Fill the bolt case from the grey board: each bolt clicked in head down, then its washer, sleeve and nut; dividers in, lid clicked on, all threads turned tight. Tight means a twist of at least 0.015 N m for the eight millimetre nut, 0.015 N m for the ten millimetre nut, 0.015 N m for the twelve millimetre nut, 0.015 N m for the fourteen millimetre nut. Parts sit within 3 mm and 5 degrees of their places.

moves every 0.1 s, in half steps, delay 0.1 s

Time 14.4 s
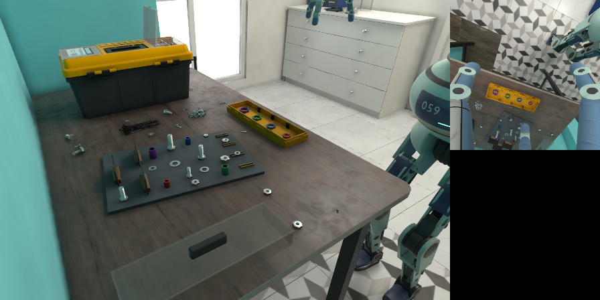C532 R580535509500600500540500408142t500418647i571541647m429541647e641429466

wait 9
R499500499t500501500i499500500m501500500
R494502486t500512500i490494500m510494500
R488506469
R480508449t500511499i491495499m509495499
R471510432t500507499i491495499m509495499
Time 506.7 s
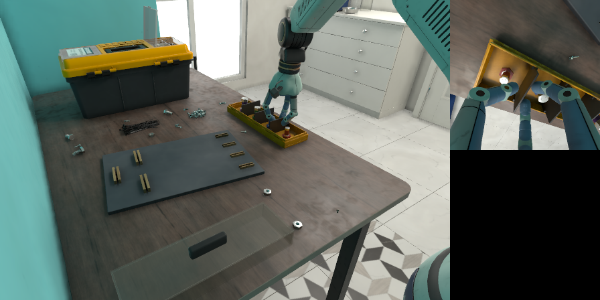C532 R541599454494600505451493587025t500480646i518510647m482511647e562492379

R500486503m500499500
R499476501
R500470500
R497468492
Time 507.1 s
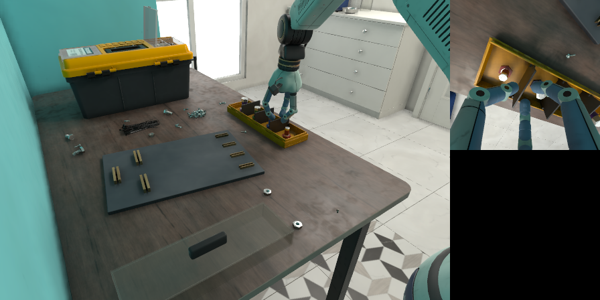C532 R541595455493600505451493587025t500480646i518510647m482510646e562490378

R491468477
R483472458
R473480434499500499500
R467488417
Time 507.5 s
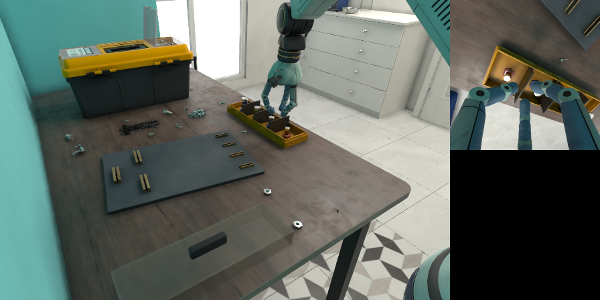C532 R538589448494600505451493587025t500480646i518510647m482510646e561483370

R464494408499498499500
R462498407
R461500406497500497500
R462500404
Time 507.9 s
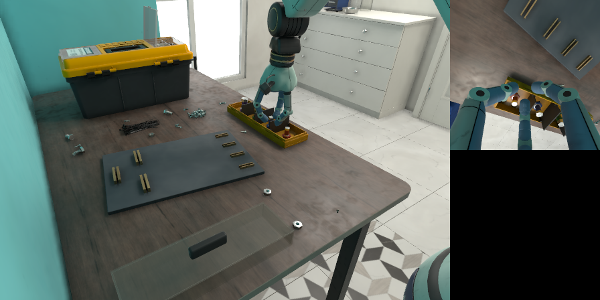C532 R531588431494600504450493586025t500480646i518510647m482510646e559477361

R462498407
R462498407497500500500
R462500404
R462500404497498497500
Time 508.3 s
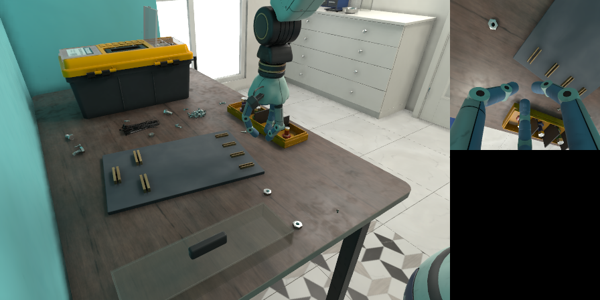C532 R522588410496600503450495587025t500480646i518510647m482510646e558470349

R462500404
R461500406
R462500407497500500500
R462500407
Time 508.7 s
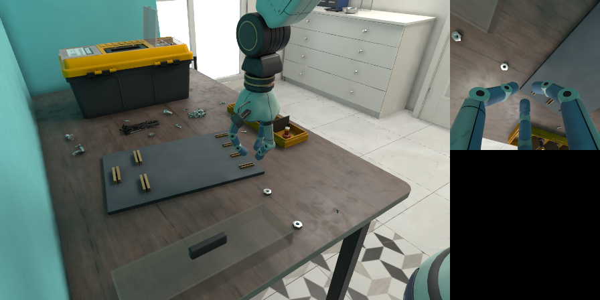C532 R513588387497600503449496586025t500480646i518510647m482510646e557466337

R462500407499500499500
R462498407497500497500
R461500406
R462500407
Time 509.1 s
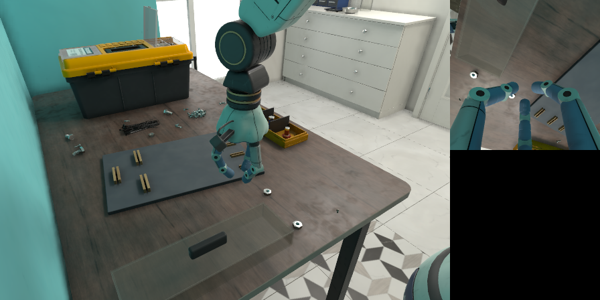C532 R505588369498600502450498586025t500480646i518510647m482510646e557464331

R462500407497498500500
R464500411
R465502415499500499500
R471506430
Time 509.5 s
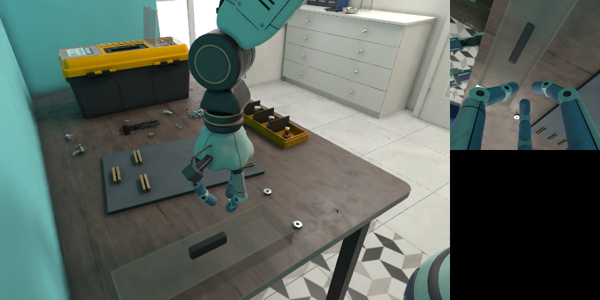C532 R496588346499600501449499586025t500480646i518510647m482510646e555464325

R475508442497500500500
R483510458
R490512473
R494510486
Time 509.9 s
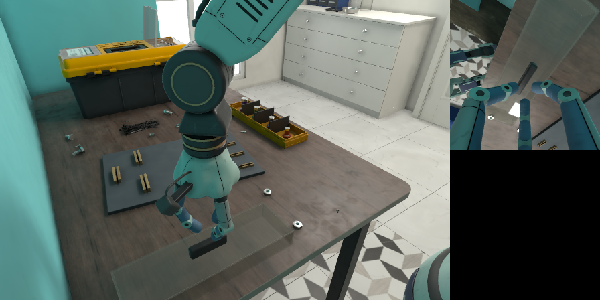C532 R492589335500600501449500586025t500480646i518510647m482510646e552465323

hold
hold
R500500500
hold
Rt500489501i509506500m491506500
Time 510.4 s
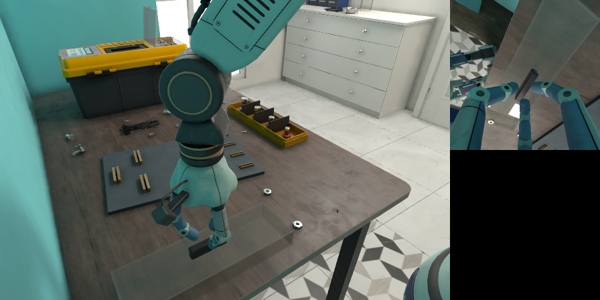C532 R491591333500600500449500586025t500480646i518510647m482510646e551466323

hold
Rt500491500i508505500m492505500
Ri504502500
hold
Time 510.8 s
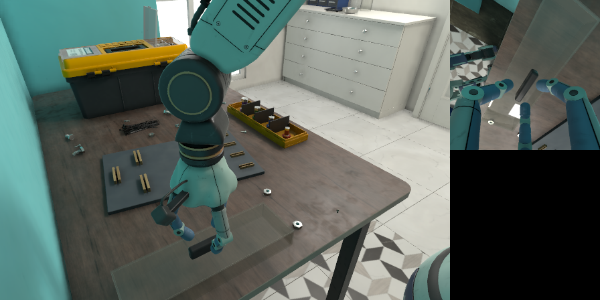C532 R491591333500600500449500586045t500469647i526515647m474515647e551466323

hold
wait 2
R501506501
R501514504
R500522506
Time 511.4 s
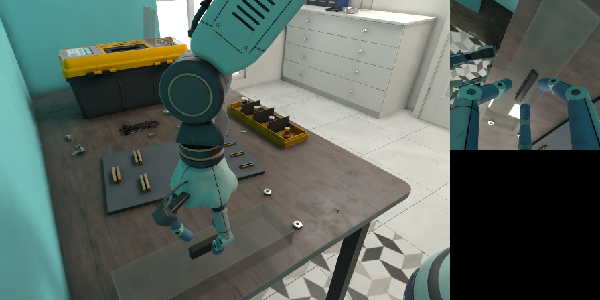C532 R491592334500600500449500586046t500469646i527516647m473516647e550466323

R500528503
R500526500
R500520500
R500512500
